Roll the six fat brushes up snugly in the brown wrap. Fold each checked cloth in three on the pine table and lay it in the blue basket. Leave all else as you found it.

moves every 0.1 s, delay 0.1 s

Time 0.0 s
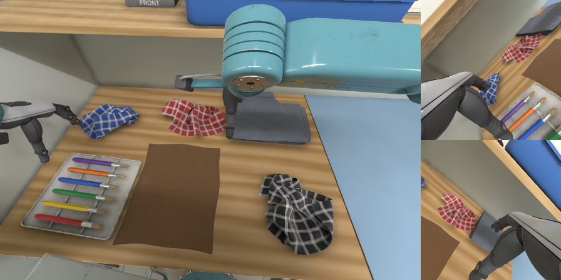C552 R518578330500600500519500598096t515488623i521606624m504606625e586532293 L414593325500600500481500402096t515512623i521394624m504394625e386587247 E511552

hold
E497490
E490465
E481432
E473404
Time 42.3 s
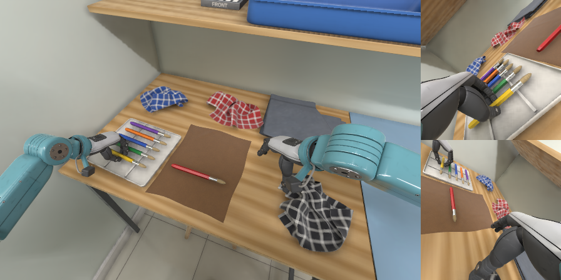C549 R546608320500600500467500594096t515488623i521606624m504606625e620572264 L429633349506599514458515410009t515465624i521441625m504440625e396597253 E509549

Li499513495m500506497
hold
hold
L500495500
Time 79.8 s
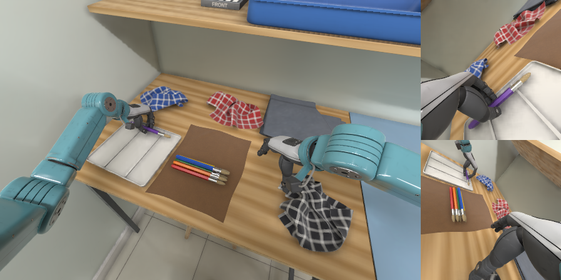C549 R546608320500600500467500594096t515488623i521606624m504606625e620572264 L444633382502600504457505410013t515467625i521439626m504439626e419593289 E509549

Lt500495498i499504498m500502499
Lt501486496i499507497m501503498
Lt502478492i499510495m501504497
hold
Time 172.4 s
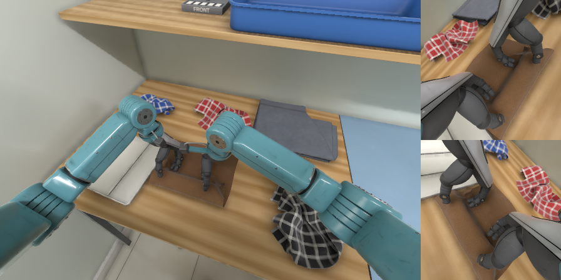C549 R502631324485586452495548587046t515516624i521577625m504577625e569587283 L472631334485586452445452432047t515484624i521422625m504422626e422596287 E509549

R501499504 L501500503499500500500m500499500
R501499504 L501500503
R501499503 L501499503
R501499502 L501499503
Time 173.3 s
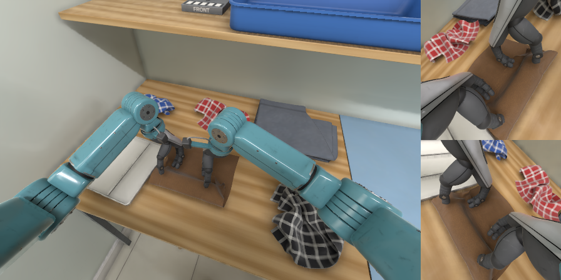C549 R502630326484586451495549587047t515516624i521578625m504578625e569586283 L473631335485586451445452432047t515484624i521422625m504422625e423595289 E509549

R500500500 Lm500501500
R500499500502500499500 L500498500501500500500
R500498499504500498500t500501500i500499500 L500497500504500500500i500501500
R500497499507500498500t500500501 L500495499508500499500
R500496498510500497500 L500495498511501497500
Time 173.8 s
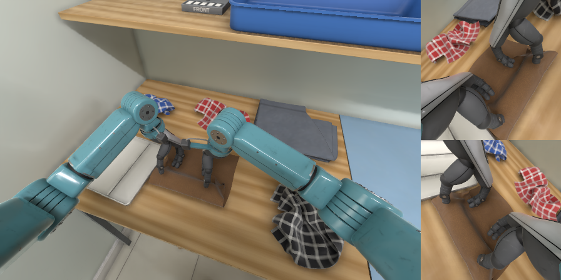C549 R502630326486588455496545589047t515516624i521578625m504578625e570586283 L473630335485588455445455430047t515484624i521422625m504422625e421596287 E509549

R499495497513500495500 L499495498513501495500
R499495497515500495500i500501500 L498495498515500495500i500499500m500499500
R499496497515500495500 L499495497515500495500
R499497497514500496500 L500497497513500495500
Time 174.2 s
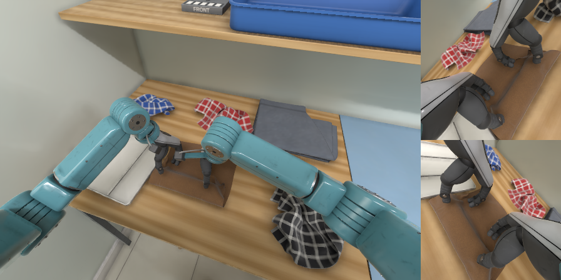C549 R502628325492596473498527596047t515516625i521577625m504578625e572587282 L472628335491596474442473423047t515484624i521422625m504422625e415598279 E509549

R499499497512500496500 L499499498512500496500
R499500498510500497500 L499500498510500497500
R500500499506500498500
R500500500
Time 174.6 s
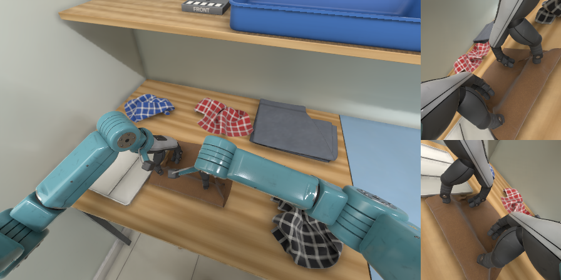C549 R502627325497599490499510600047t515516625i521578625m504578625e573589281 L472627335496599490441489420047t515484624i521422625m504422625e411600273 E509549

L500500500500500500500
hold
hold
L500501500
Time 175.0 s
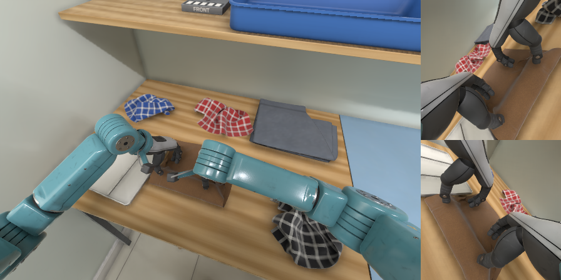C549 R502627325497599490499510600047t515516625i521578625m504578625e572589281 L472627335496599490441489420047t515484624i521422625m504422625e411600273 E509549

R500501500
R500502500 L500502500
R500503500 L500502500
R500503500 L500503500
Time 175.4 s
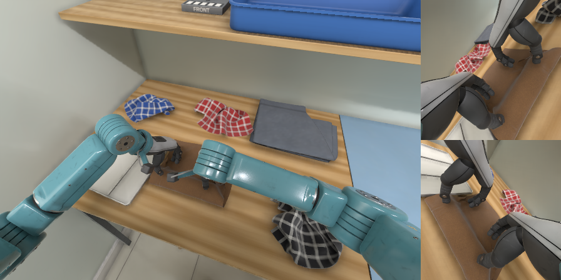C549 R502628325497599490499510600047t515516625i521578625m504578625e572589281 L472628335496599490441489420047t515484624i521422625m504422625e411600273 E509549

R500503500 L500503500
R500503500 L500503500
R501503500 L500503500
R501503500 L500503500
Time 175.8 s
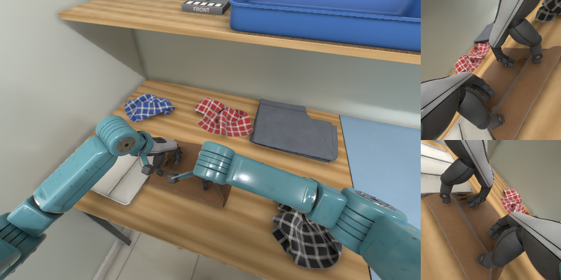C549 R502629325497599490499510600047t515516625i521578625m504578625e572589280 L472629335496599490441489420047t515484624i521422625m504422625e411600273 E509549

R500504500t500499499 L500503500
R500500500 L500500500
Lt500501501
hold
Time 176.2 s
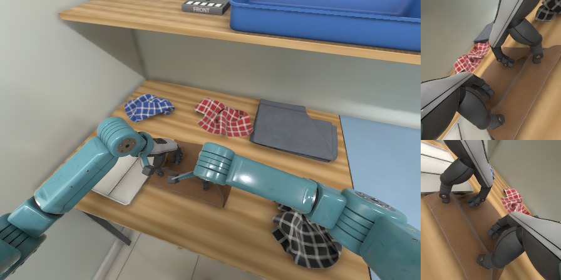C549 R502629325497599490499510600048t515515624i521578625m504578625e572589280 L472629335496599490441489420048t515485624i521422625m504422625e411600273 E509549

hold
Lt501499500
hold
hold
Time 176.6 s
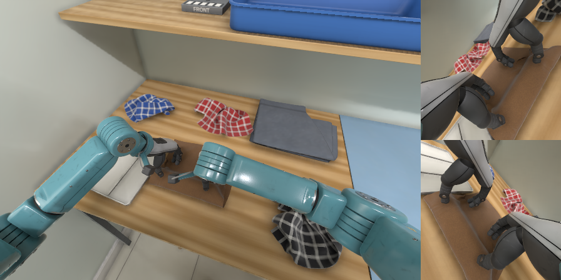C549 R502629325497599490499510600048t515515624i521578625m504578625e572589280 L472629335496599490441489420048t515485625i521422625m504422625e411600273 E509549

hold
R500501500 L500501500
L500502500
R500501500 Lt500500499
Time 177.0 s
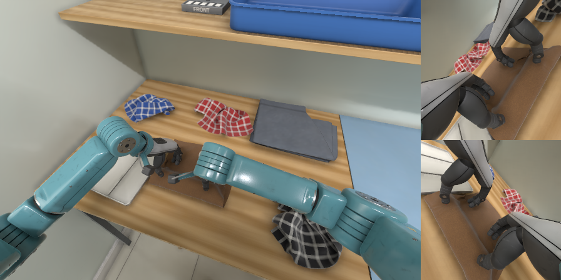C549 R502629325497599490499510600048t515515624i521578625m504578625e572589280 L472630335496599490441489420048t515485625i521422625m504422625e411600272 E509549

R500502501 L501502501
R501502502t500501501 L501502502
R501501503 L501501503
R501501504t501502501 L501500504t499499500
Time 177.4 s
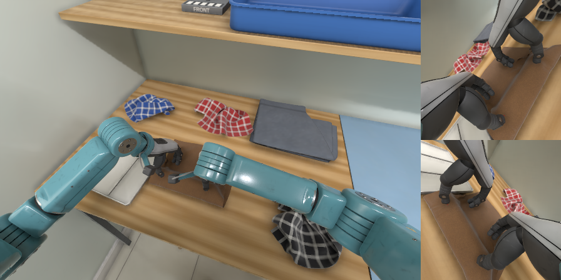C549 R502630326497599490499510600049t515514624i521578625m504578625e572589280 L473630335496599490441489420049t516485624i521422625m504422625e411600273 E509549

R501502504 L501501504
R501501504 L501501504
R502500504 L501501503t500500501
R501500503t500500499 L502501503
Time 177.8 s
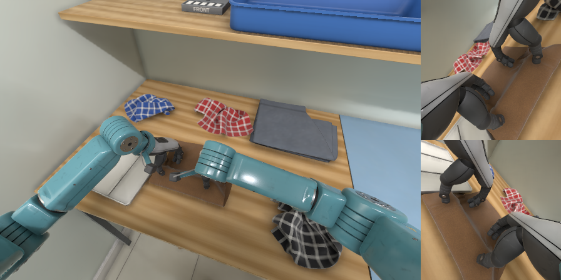C549 R503630327497599490499510600047t515516625i521578625m504578625e572589280 L473630337496599490441489420048t515485624i521422625m504422625e412600274 E509549

R501501503 L502501503
R501501503 L501501504
R501501504 L501502503
R501501504 L501502503
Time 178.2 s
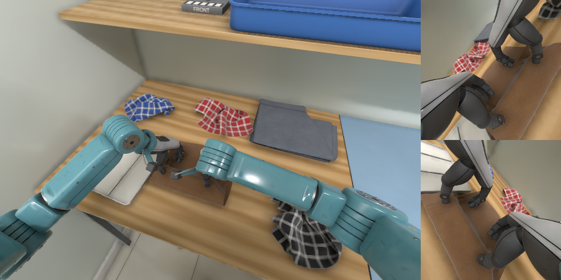C549 R503631328497599490499510600047t516516624i521578625m504578625e573589281 L474631338496599490441489420048t515485625i521422625m504422625e413600275 E509549

R501501503 L501501503
R501501503 L501501503
R502501503t499500500 L501501503
R501501504 L501502504
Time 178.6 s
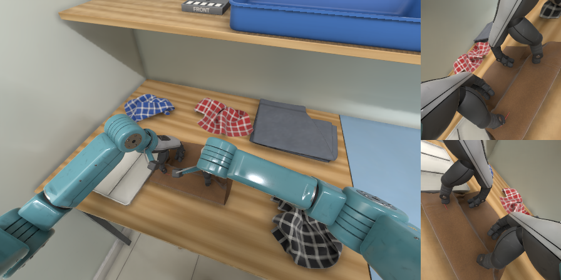C549 R503631330497599490499510600047t516516624i521578625m504578625e573589281 L474631339496599490441489420048t515485625i521422625m504422625e414600275 E509549

R501501504 L501502504
R501501503 L501501503
R501501503 L501501503
R501501503 L501501503
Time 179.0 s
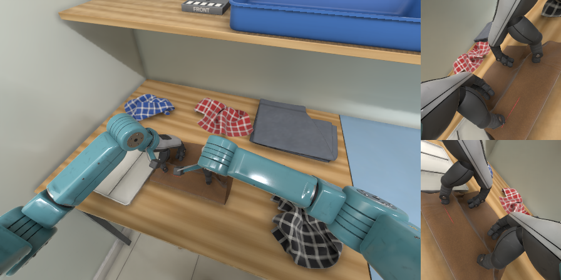C549 R504631331497599490499510600047t515516624i521578625m504578625e573588281 L475632341496599490441489420048t515485625i521422625m504422625e415600276 E509549

R501501502 L501501502
hold
hold
hold
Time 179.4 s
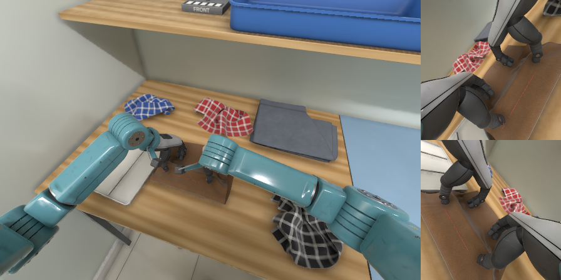C549 R504632332497599490499510600047t515516624i521578625m504578625e573588281 L475632342496599490441489420048t515485625i521422625m504422625e415600276 E509549

hold
R499499500t500495500i500505500m500505500 L500499500t500504500i500495500m500495500
R499498499t500489500i500511500m500511500 L500498500501500499500t500510500i500490500m500490500
R499496499501500499500t500484500i500515500m500515500 L499496499502500499500t500515500i500485500m500485500
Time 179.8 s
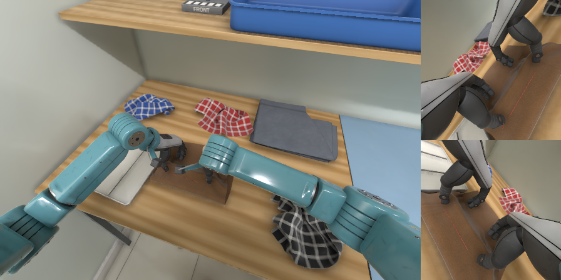C549 R504631332497599490499510600052t515513624i521581625m504581625e572588281 L475632342496599490441490420053t515487625i521419626m504419625e415600276 E509549

R499495498502500499500t500482500i500517500m500517500 L499495498502500499500t500518500i500484500m500483500
R498495498503500499500t500482499i500514500m500518500 L500494498503500499500t500518499i500483499m500483500
R498496497i500509499 L500494497503499499500t501512498i500488499m500487500
R497496496502500500500i500506499 L499495496502499499500
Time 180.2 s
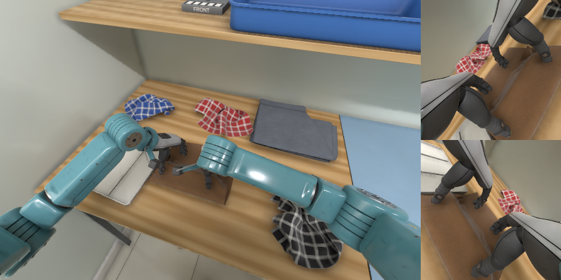C549 R504630331498600493499507600096t515491624i521601625m504602625e572588281 L475630341498600494441494420096t515508624i521397625m504398626e413600275 E509549

R497497495503500500500 L499497495502500499500
R498499493 L499498494
R498499492501500499500 L498498493502500500500t500501500
R498499493501500499500 L497499493502500499500
